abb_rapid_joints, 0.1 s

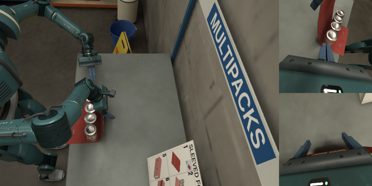R joints 107 7 -128 101 -114 54 105, 499 -9 972, 50 2 -87, 3 -100 -1, 104. L joints 32 63 -52 111 -75 48 -52, 404 160 949, 12 -77 -63, -97 -23 9, 2. Torso joints 474. Base. Camera 513 -471 1878, 12 50 -86, 99 -8 9
T_ROB_R: MoveAbsJ [107.3,7.3,-127.6,101.0,-113.8,54.3,104.5], vmax, fine, tool0;
T_ROB_R: g_MoveTo 104.0;
T_ROB_L: MoveAbsJ [32.3,63.5,-52.4,110.7,-74.9,48.3,-52.4], vmax, fine, tool0;
T_ROB_L: g_MoveTo 1.7;
Set_torso [473.6];
Set_base [0.0,0.0,0.0];

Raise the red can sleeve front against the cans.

T_ROB_R: MoveAbsJ [107.5,7.4,-127.5,103.9,-115.6,55.6,107.6], vmax, fine, tool0;
T_ROB_L: MoveAbsJ [25.5,68.7,-56.5,120.2,-90.2,34.6,-40.0], vmax, fine, tool0;
T_ROB_L: g_MoveTo 0.0;
Set_base [0.1,0.0,0.0];
